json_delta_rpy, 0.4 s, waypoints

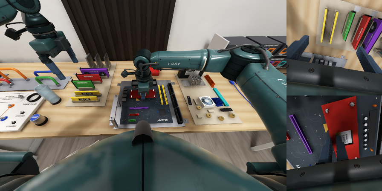R 435 1 33, 0 0 -100, 100 4 0, 11. L 460 317 191, 0 0 -100, 100 3 0, 110. Base. Head 0 50. Camera 106 0 427, 64 0 -77, 0 -100 0

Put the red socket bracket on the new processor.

{"right": {"position": {"x": 0.0, "y": 0.0, "z": -2.0}, "rotation": {"roll": 0.0, "pitch": -0.1, "yaw": 0.0}, "grip": 0.19}, "left": {"position": {"x": 0.0, "y": 0.0, "z": 0.1}}, "base": {"forward": -0.2, "left": -0.1, "turn_left": 0.0}}
